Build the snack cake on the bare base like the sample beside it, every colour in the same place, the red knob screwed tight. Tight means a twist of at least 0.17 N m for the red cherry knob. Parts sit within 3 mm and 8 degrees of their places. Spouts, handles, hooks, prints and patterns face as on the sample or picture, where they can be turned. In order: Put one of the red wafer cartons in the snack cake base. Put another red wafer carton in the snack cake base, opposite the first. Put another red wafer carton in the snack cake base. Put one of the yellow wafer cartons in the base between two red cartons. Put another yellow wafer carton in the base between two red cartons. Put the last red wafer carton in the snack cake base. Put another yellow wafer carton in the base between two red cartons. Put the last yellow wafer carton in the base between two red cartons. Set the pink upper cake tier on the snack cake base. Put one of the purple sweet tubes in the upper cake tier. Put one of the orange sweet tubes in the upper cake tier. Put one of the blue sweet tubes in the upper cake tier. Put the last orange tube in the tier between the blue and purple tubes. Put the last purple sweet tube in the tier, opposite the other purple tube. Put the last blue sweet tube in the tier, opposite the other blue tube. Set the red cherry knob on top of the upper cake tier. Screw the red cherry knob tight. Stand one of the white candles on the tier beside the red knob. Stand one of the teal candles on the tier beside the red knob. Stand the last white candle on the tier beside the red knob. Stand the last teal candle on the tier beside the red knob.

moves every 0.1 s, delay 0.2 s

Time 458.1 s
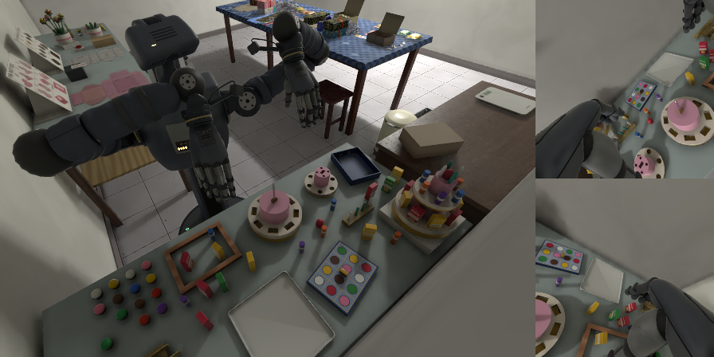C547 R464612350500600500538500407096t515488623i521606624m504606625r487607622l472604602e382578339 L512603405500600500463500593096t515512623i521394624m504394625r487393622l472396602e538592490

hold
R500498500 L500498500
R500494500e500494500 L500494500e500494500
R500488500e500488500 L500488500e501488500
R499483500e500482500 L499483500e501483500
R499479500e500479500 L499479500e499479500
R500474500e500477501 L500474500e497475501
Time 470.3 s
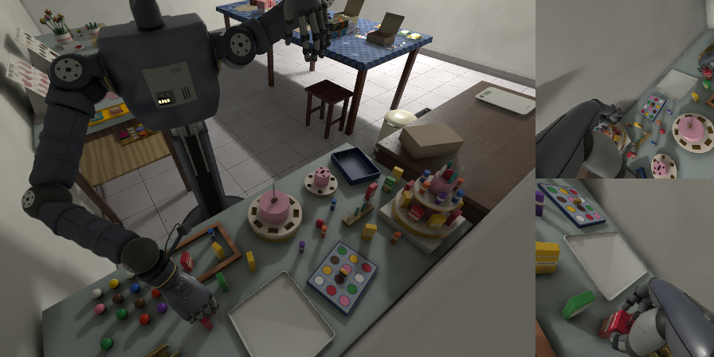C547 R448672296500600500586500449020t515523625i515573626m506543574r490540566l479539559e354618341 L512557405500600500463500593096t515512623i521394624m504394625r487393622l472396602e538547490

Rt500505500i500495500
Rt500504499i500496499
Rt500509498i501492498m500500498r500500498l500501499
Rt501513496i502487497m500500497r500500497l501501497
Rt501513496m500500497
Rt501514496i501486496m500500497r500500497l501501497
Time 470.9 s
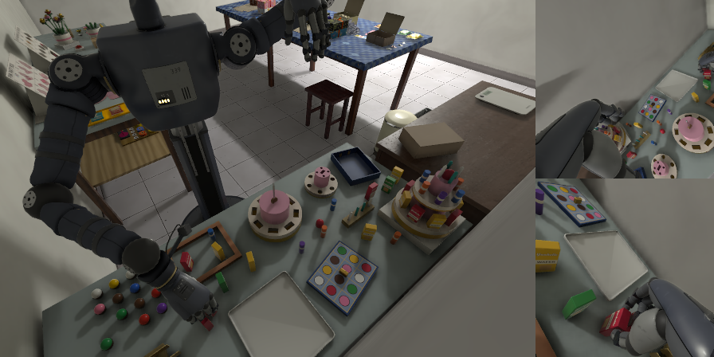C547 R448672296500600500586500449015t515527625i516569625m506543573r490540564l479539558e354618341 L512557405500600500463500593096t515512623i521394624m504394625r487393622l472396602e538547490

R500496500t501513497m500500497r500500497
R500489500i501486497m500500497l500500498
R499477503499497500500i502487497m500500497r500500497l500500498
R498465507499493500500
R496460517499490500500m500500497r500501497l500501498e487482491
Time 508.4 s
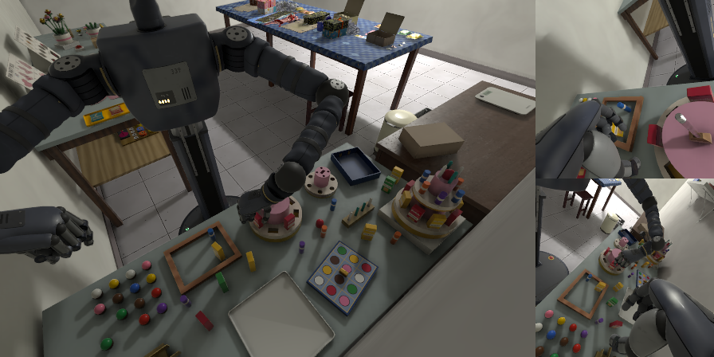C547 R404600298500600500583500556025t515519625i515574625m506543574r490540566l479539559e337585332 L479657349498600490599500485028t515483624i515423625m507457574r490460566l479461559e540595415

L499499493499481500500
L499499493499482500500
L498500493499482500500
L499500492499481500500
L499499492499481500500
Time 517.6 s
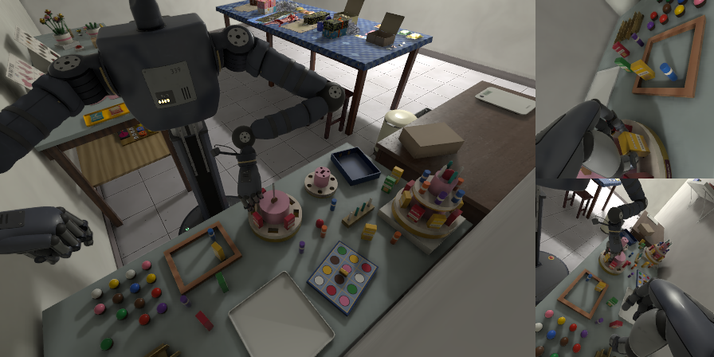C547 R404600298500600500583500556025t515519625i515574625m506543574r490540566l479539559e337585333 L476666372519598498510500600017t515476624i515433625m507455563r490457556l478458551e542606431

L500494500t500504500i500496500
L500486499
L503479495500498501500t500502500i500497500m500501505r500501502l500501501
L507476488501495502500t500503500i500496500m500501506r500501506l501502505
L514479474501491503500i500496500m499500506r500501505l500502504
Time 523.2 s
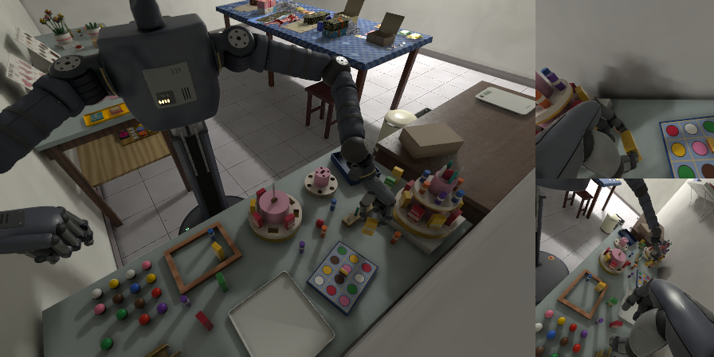C547 R404600298500600500583500556025t515519625i515574625m506543574r490540566l479539559e338585332 L565659347483594469412500548015t515475624i515433625m507456566r491460558l479460553e549594453

L486489489500518501500m500499498r499499498l500499499
L485492490499518501500
L485493490499518501500
L485494491500518501500r500498499
L486494491500518501500
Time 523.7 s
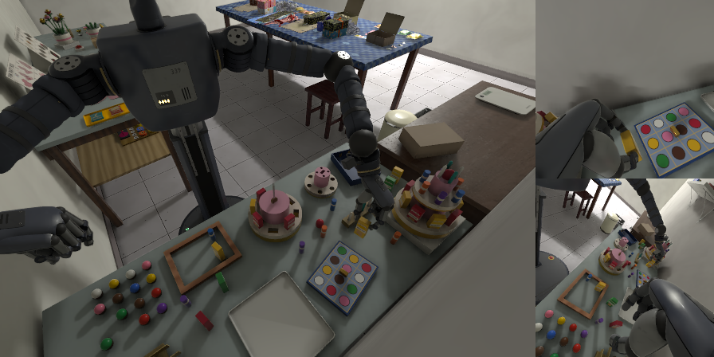C547 R404600298500600500583500556025t515519625i515574625m506543574r490540566l479539559e337585332 L558654343473593475431499572016t515475624i515433625m507455563r490458556l478459551e550590451

L485495491500518501500
L484496491500518501500
L485496493500518501500
L484497493500518501500
L484498494500518501500
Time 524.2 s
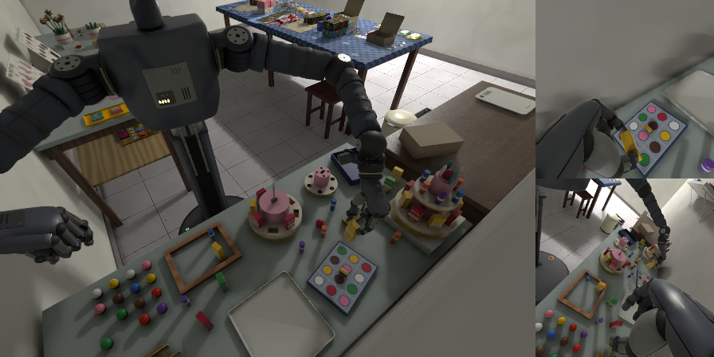C547 R404600298500600500583500556025t515519625i515574625m506543574r490540566l479539559e337585332 L548651338464592488463498593016t515475624i515433625m507455563r490457556l478458551e550591445

L484498494500518501500
L484498495500518501500
L484499495500519501500
L484499496500518501500
L484499497501517501500
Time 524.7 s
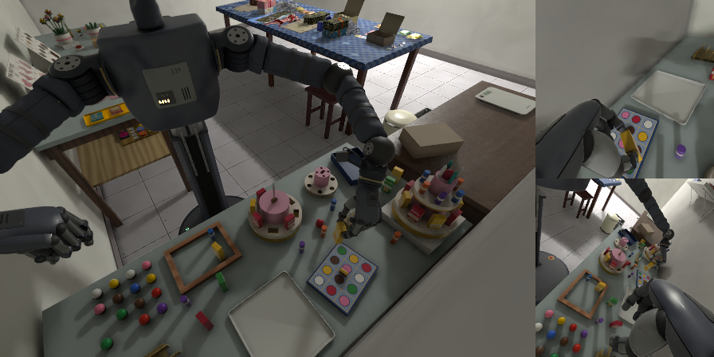C547 R404600298500600500583500556025t515519625i515574625m506543574r490540566l479539559e337585332 L539650335460592502497497600016t515475624i515433625m507455563r490457556l478458551e547595437

L485499497501517501500e495501481
L485499497501517501500e495499480
L485500498500516501500
L485500499500516500500
L485500499501516500500
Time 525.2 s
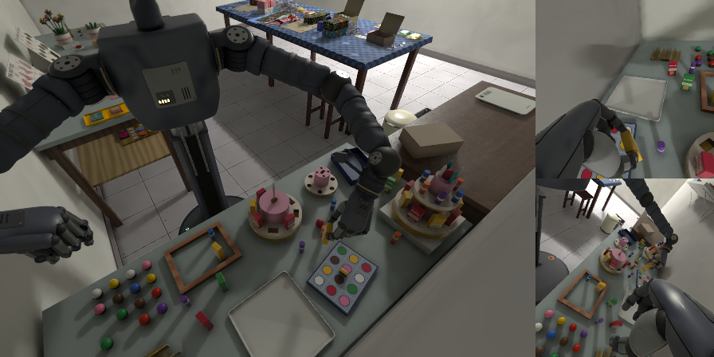C547 R404600298500600500583500556025t515519625i515574625m506543574r490540566l479539559e337585333 L530649335461591515530497595016t515475624i515433625m507455563r490457556l478458551e544596427

L485500500501516501500
L484500500501516501500
L483500501501517500500
L482500502501518500500
L482501502501518500500
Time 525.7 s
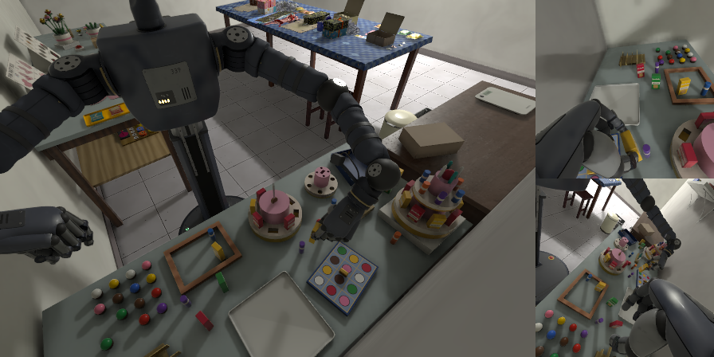C547 R404600298500600500583500556025t515519625i515574625m506543574r490540566l479539559e337585332 L521649335467590528558496581016t515475624i515433625m507455563r490457556l478458551e540598417

L482501503502518501500
L482501504502518501500
L482501504501518500500
L481501505501518500500
L481501506501518500500
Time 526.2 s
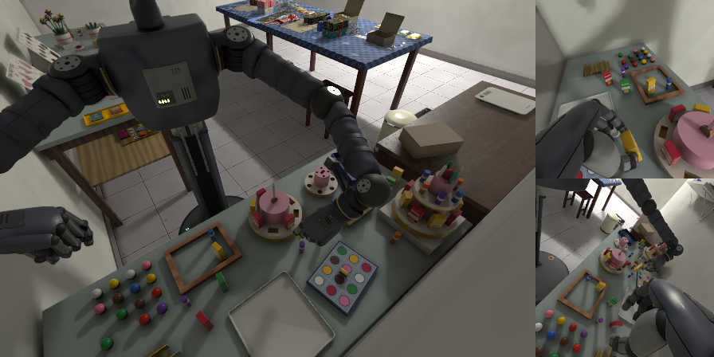C547 R404600298500600500583500556025t515519625i515574625m506543574r490540566l479539559e337585332 L512650338479589540583494556016t515475624i515433625m507455563r490457556l478458551e534598407

L481501507501518500500e492497488
L481502507501517500500
L480502508501517500500
L480503510501518500500
L479505512501518500500
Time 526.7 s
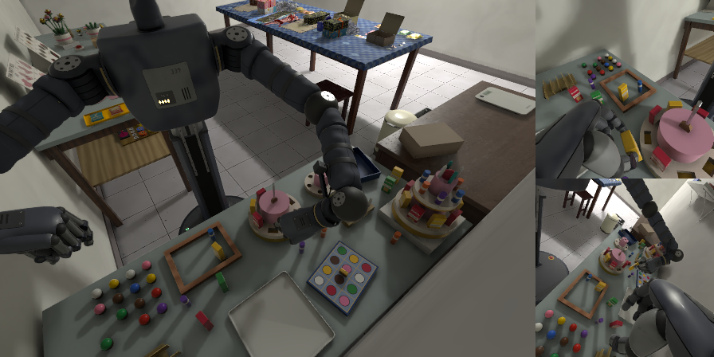C547 R404600298500600500583500556025t515519625i515574625m506543574r490540566l479539559e337585332 L502651342494589546597494525016t515475624i515433625m507455563r490457556l478458551e529598400

L479507512502517499500
L480510512501517499500
L483513511501515500500
L490515506501509500500
L497513502
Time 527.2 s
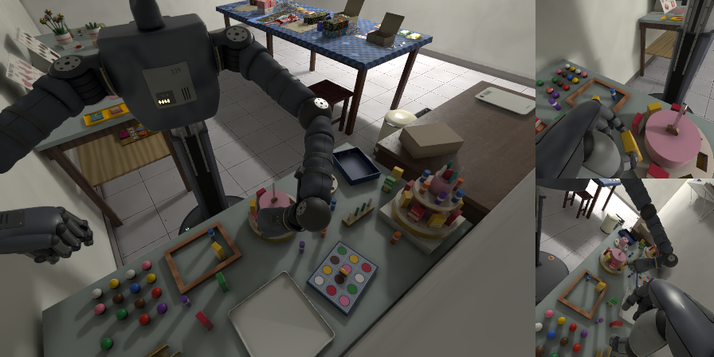C547 R404600298500600500583500556025t515519625i515574625m506543574r490540566l479539559e338585332 L492656349511588547599492492016t515475624i515433625m507455563r490457556l478458551e524601397

L500508501
hold
hold
hold
L500502499
L500505499
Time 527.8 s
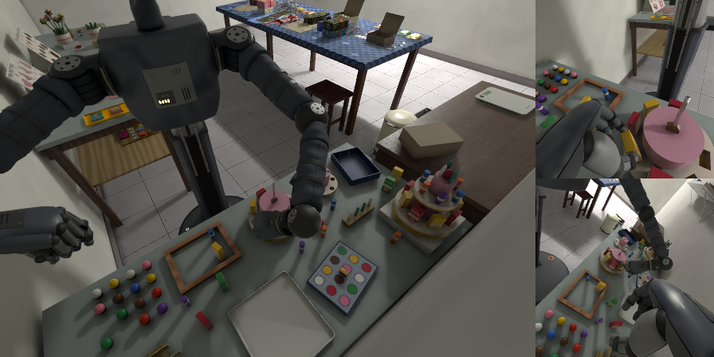C547 R404600298500600500583500556025t515519625i515574625m506543574r490540566l479539559e338585332 L491660350512587547599492489016t515475624i515433625m507455563r490457556l478458551e523603396

L500505500500501500500
L500503500
L499502499499500500500
L498501499498500501500
L500501502495500503500
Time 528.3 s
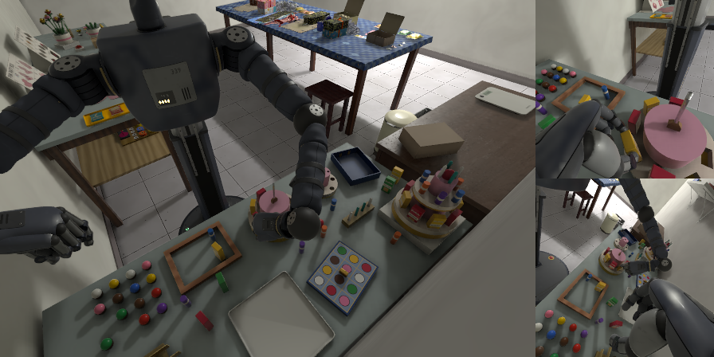C547 R404600298500600500583500556025t515519625i515574625m506543574r490540566l479539559e337585332 L491662349512587547599492489016t515475624i515433625m507455563r490457556l478458551e522604396

L502502505492500505500e514500515
L504504507491500505500
L504506507492500505500
L502505505
L501501501499500501500
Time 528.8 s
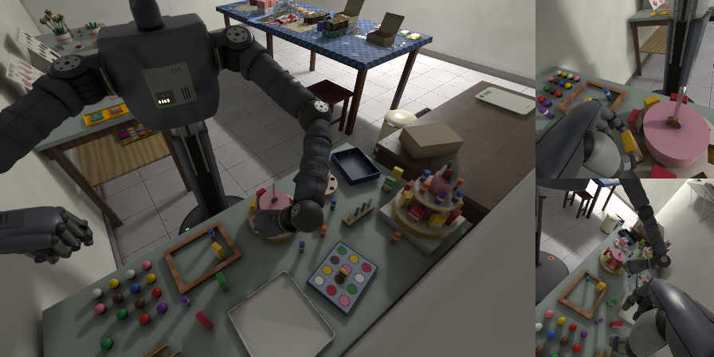C547 R404599298500600500583500556025t515519625i515574625m506543574r490540566l479539559e337585332 L491663351506593536599498489016t516475624i515434625m507455563r490457556l478458551e528605403

hold
hold
L500502500
L501504501
L501505501
